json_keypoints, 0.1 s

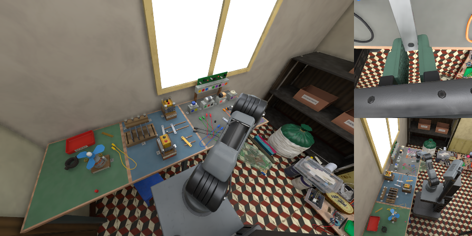R 328 -480 67, 0 -1 -100, 20 -98 1, 16. Base. Camera 12 134 763, 61 -27 -75, -41 -91 0
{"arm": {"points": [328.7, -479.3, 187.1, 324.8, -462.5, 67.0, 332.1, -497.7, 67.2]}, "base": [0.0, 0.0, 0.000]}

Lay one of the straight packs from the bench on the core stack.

{"arm": {"points": [329.4, -427.0, 197.0, 326.4, -412.7, 76.9, 331.8, -442.8, 77.1]}}
